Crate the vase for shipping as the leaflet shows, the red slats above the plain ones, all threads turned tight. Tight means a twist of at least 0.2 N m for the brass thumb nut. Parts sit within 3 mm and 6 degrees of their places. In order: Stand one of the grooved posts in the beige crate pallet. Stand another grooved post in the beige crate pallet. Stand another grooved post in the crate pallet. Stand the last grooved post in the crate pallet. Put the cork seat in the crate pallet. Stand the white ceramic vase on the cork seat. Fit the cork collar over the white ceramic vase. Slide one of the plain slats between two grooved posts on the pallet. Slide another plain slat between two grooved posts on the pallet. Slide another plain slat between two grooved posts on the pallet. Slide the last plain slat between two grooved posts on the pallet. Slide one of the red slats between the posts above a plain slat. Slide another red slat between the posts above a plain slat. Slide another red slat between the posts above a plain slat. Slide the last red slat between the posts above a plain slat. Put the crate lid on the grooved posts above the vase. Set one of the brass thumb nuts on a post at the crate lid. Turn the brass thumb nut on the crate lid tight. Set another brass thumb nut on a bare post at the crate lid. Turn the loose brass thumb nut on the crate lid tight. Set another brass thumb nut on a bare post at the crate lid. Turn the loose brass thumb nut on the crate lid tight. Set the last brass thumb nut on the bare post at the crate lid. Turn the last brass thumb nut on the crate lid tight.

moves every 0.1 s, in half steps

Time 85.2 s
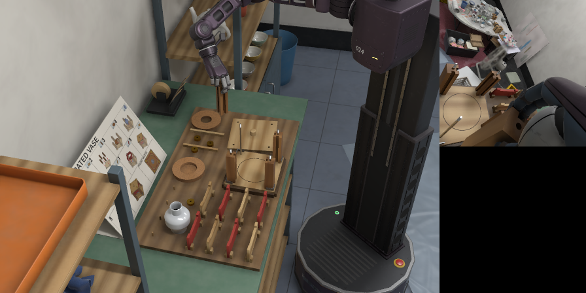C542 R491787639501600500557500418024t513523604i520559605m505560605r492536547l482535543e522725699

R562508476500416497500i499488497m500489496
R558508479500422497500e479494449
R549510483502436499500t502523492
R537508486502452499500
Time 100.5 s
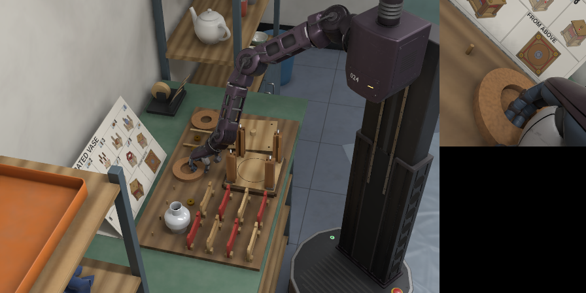C542 R467862617500600500404500527025t513520604i520558605m505558605r492533554l482533548e516764641

Rt501511498i499493499m500494499l501501498
Rr500500498
Rr500500498l500500498
Rm500494498r500500498l500500498
hold
R503494498r500500498l500500498
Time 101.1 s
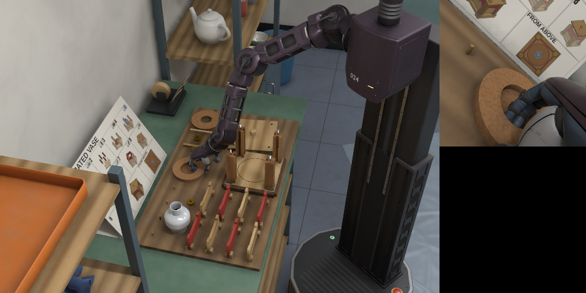C542 R467862617500600500404500527025t513521604i520558605m506558605r492533550l482533545e516764641

R503478498
R500458500
R500442500r500501499l500501499e485456530
R503428500e484446536
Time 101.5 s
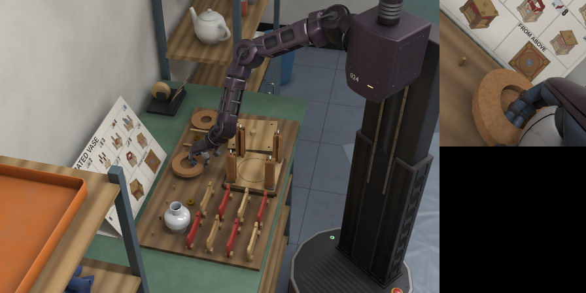C542 R467853617500600500404500527025t513520604i520558605m506558605r492534548l482534543e514758646

R503412500e485438545
R503408500e489438547
R502412499r499501499l500501499
R503428498
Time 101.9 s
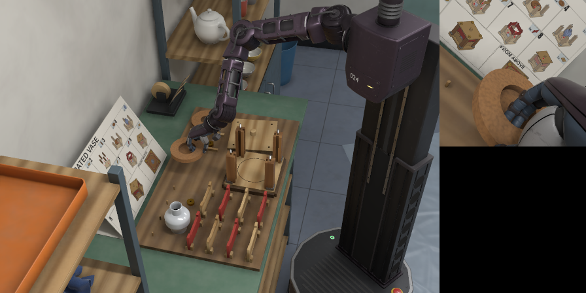C542 R467835617500600500404500527025t513520604i520558605m506558605r492535547l482535543e512746655

R502448499
R502470499
R502486499
hold
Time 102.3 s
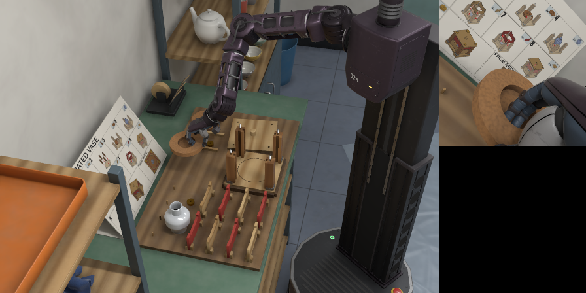C542 R468830617500600500404500527025t513520604i520558605m506558605r491535547l482535542e512742658

hold
hold
R506488498500490500500
R513476498500478500500
R522470499501458502500
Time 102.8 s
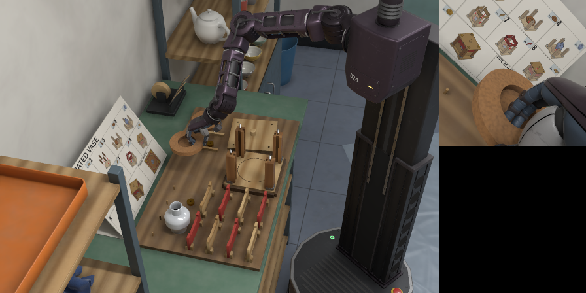C542 R468827617500600500402500520025t513520604i520558605m506558605r491535547l482535542e513741661

R529470499501440502500
R534470500500426500500
R539470500500418500500
R539472500500414500500e528464551
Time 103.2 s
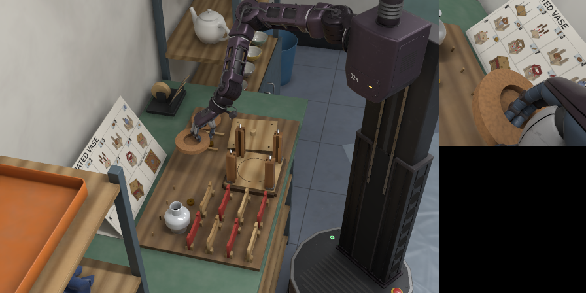C542 R475821617500600501404500471025t513520604i520558605m506558605r491535547l482535542e518735672

R538474498499414498500
R535478497499424498500
R529482497499436498500
R527486496499444498500
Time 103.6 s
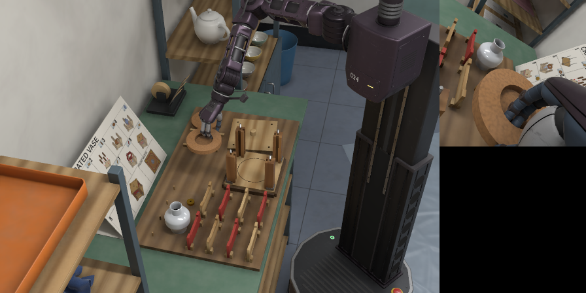C542 R482817617500600500433500426025t513520604i520558605m506558605r491535547l482535542e522730678

R520488498498454501500
R513490498498464501500
R513492498500470500500
R515492497500470500500
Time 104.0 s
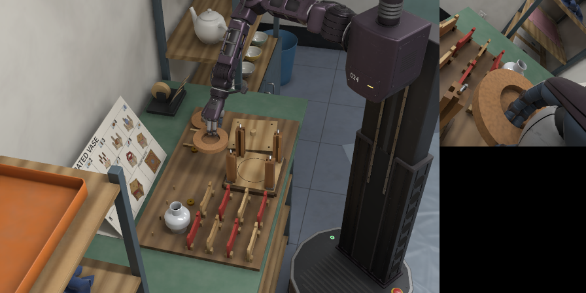C542 R485815617500600500456500410025t513520604i520558605m506558605r491535547l482535542e521726678

R517492496500470500500
R518492497500470500500
R519490496500466500500t500511497i500494499r500501500e511514509
R522488497500458500500e509514506
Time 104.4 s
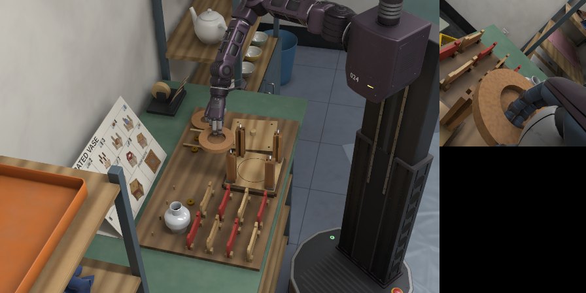C542 R488814616500600500477500403025t513520604i520558606m506558605r491535547l482535542e523728679

R526486499500444500500
R530486498500430500500
R535486495500420500500
R538490495500414500500
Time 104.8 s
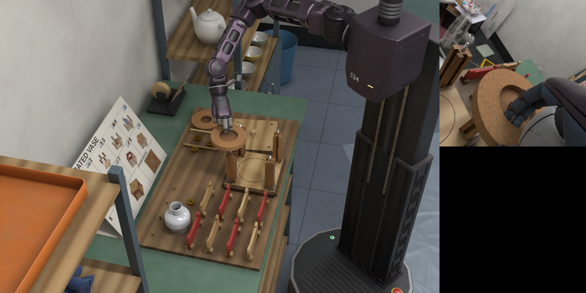C542 R494811616500600499524499403025t512520604i520557606m506558605r491536547l482535542e522729678

R539496497500412500500
R540502498502412499500
R538516498502412499500e466506448
R538530498503414500500e466510441
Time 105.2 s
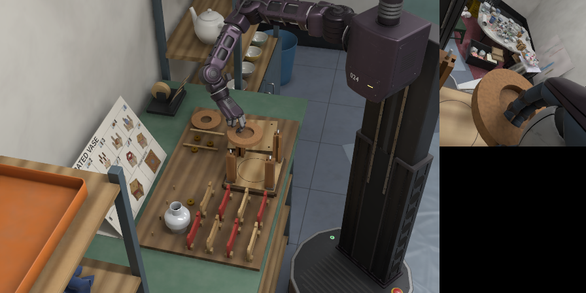C542 R502812616501600499576499435025t512520604i520557606m506558605r491536547l482535542e516731670

R532556497501426502500e468524437
R526586499502444499500t502511497m499494498e474540435
R514604500502468499500e481556435
R504608499500488500500e491564443
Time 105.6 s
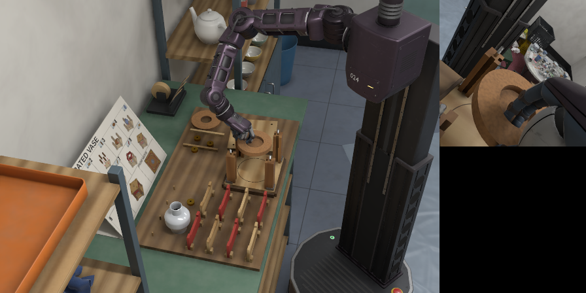C542 R506828616502600500596499472025t513520604i520557606m505558605r491536547l482535542e511738657

R503608500
R503598500
R503574500
R503552498
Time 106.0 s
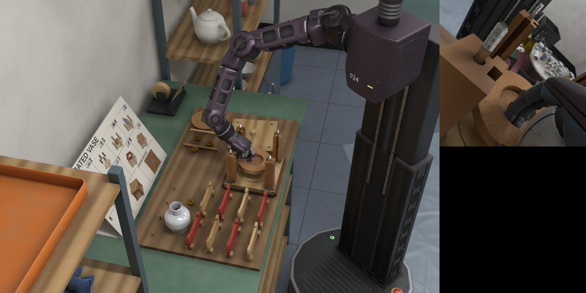C542 R506848616502600500596498473025t513520604i520558606m505558605r491536547l482535542e512753647

R502526499
R502508499
hold
R503498500501500502500
